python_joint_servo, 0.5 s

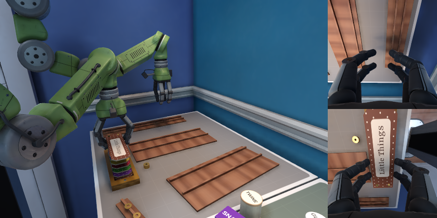R joints -51 -25 41 100 110 159 -20, 270 36 87, 0 0 -100, -100 -3 0, 53, tips 18 -34 146, 18 34 146, -18 34 146, -18 -34 146. L joints 8 -5 60 58 118 150 22, 516 258 139, 0 0 -100, -3 100 0, 28, tips 18 22 146, 18 -22 146, -18 -22 146, -18 22 146. Torso joints 752. Base. Camera 241 -589 386, 30 90 -31, 94 -33 -5
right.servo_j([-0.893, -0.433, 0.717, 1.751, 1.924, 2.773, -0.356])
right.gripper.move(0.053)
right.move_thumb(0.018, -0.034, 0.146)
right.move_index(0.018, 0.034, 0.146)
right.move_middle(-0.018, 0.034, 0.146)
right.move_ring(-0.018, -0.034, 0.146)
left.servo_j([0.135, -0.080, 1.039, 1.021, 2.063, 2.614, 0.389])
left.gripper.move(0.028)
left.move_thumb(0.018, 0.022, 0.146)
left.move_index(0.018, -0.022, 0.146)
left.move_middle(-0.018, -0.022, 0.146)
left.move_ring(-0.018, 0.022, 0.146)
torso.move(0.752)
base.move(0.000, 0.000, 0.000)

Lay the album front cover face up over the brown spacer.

right.servo_j([-0.893, -0.439, 0.713, 1.737, 1.988, 2.701, -0.291])
right.gripper.move(0.055)
right.move_thumb(0.018, -0.036, 0.146)
right.move_index(0.018, 0.036, 0.146)
right.move_middle(-0.018, 0.036, 0.146)
right.move_ring(-0.018, -0.036, 0.146)
left.servo_j([0.136, -0.080, 1.036, 1.022, 2.065, 2.611, 0.391])
